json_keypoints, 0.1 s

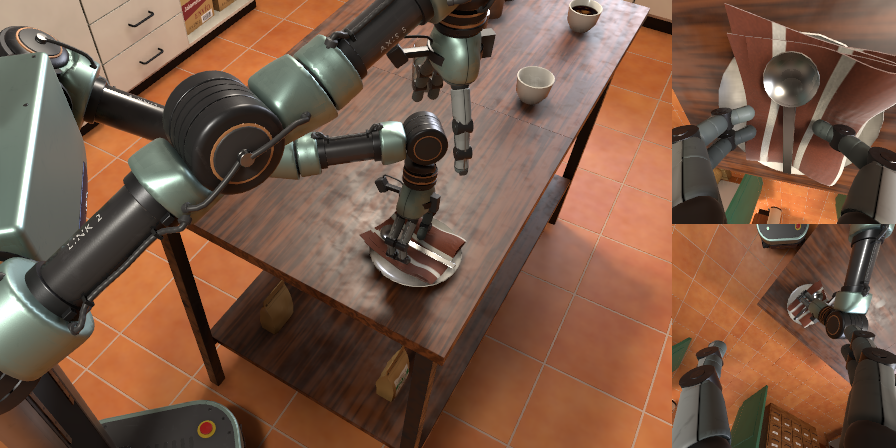R 623 -15 410, 0 0 -100, 0 100 0, 126, tips 0 -75 146, 12 74 147, -12 74 147. L 642 86 23, -8 -21 -98, 73 65 -20, 59, tips 0 38 135, 12 -38 139, -12 -38 138. Camera 357 -608 951, 13 64 -76, 98 -21 -1
{"right": {"points": [623.2, -14.8, 529.9, 622.9, -88.0, 410.0, 622.9, 58.1, 409.9], "thumb": [0.0, -74.9, 145.6], "index": [11.5, 73.6, 146.7], "middle": [-11.5, 73.6, 146.7]}, "left": {"points": [651.2, 110.2, 139.6, 670.7, 111.4, 14.8, 613.0, 59.6, 30.3], "thumb": [0.0, 38.3, 134.9], "index": [11.5, -38.2, 138.7], "middle": [-11.5, -37.7, 138.2]}}

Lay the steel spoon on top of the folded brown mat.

{"right": {"points": [623.5, -14.4, 529.8, 623.2, -87.8, 410.0, 623.2, 58.3, 409.6]}, "left": {"points": [651.6, 110.8, 141.8, 671.8, 112.7, 16.7, 612.3, 59.3, 32.9], "thumb": [0.0, 40.5, 136.2], "index": [11.5, -38.0, 138.1], "middle": [-11.5, -37.5, 138.3]}}
